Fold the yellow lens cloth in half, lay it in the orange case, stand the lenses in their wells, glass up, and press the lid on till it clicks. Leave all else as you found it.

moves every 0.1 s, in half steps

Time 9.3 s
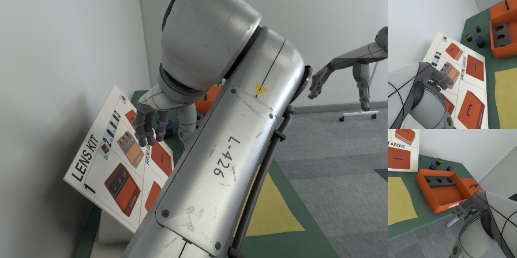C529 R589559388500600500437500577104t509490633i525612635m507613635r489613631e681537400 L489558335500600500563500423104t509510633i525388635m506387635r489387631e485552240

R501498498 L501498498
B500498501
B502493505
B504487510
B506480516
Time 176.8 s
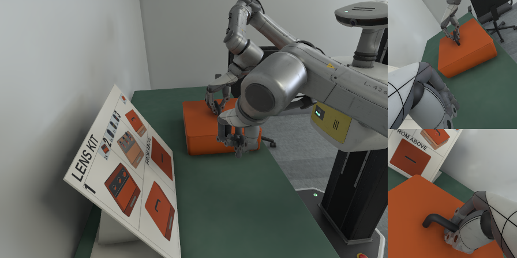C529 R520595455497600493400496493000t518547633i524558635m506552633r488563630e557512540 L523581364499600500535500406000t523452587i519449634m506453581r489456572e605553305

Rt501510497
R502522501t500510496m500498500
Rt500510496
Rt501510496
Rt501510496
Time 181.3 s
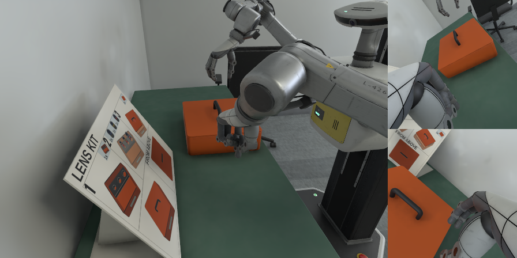C529 R527572487501600500403501478050t513518634i525583636m507584636r488585631e583517575 L523581364500600500535500406000t523452587i519449634m506453581r489456572e605553305

hold
hold
hold
hold
hold
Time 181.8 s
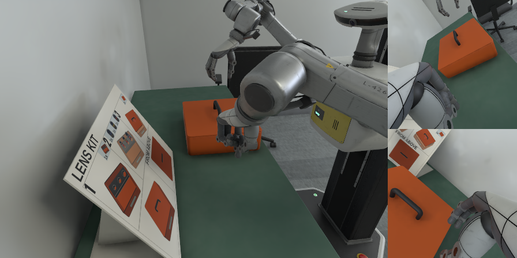C529 R527572487501600500403501478050t513518634i525583636m507584636r488585631e583517575 L523581364500600500535500406000t523452587i519449634m506453581r489456572e605553305

done
